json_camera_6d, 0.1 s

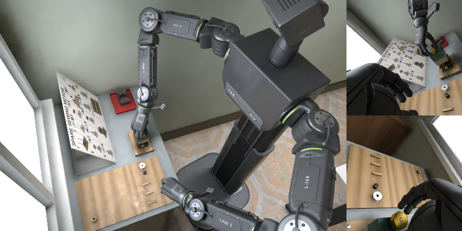R -142 81 1217, -8 55 83, -33 77 -55, 34, tips 13 15 105, 20 62 106, 6 62 105, -8 34 55, -18 33 50. L -13 269 980, -28 35 89, 66 74 -8, 19, tips 13 -23 105, 20 -55 106, 6 -55 105, -8 -34 55, -18 -33 50. Base. Camera 1220, 8 -55 -83
{"right": {"position": [-0.142, 0.081, 1.217], "rotation": [0.941, 0.314, -0.125, -0.330, 0.771, -0.545], "gripper": 0.034, "thumb": [0.013, 0.015, 0.105], "index": [0.020, 0.062, 0.106], "middle": [0.006, 0.062, 0.105], "ring": [-0.008, 0.034, 0.055], "little": [-0.018, 0.033, 0.050]}, "left": {"position": [-0.013, 0.269, 0.980], "rotation": [0.692, -0.572, 0.441, 0.665, 0.743, -0.080], "gripper": 0.019, "thumb": [0.013, -0.023, 0.105], "index": [0.020, -0.055, 0.106], "middle": [0.006, -0.055, 0.105], "ring": [-0.008, -0.034, 0.055], "little": [-0.018, -0.033, 0.050]}, "base": [0.000, 0.000, 0.000]}

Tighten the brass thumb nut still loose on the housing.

{"right": {"position": [-0.142, 0.081, 1.218], "rotation": [0.941, 0.314, -0.125, -0.330, 0.770, -0.546], "gripper": 0.024, "thumb": [0.013, 0.022, 0.105], "index": [0.020, 0.056, 0.106], "middle": [0.006, 0.054, 0.105], "ring": [-0.008, 0.034, 0.055], "little": [-0.018, 0.033, 0.050]}, "left": {"position": [-0.013, 0.268, 0.980], "rotation": [0.692, -0.571, 0.442, 0.664, 0.743, -0.079], "gripper": 0.020, "thumb": [0.013, -0.023, 0.105], "index": [0.020, -0.055, 0.106], "middle": [0.006, -0.055, 0.105], "ring": [-0.008, -0.034, 0.055], "little": [-0.018, -0.032, 0.050]}, "base": [0.000, 0.000, 0.000]}
